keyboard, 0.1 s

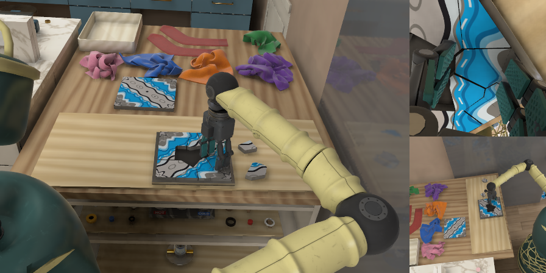R 78 747 890, 0 100 -1, 61 0 -80, 60. Base. Camera 1615, 4 60 80, 100 -6 0

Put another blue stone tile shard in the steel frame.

> r8
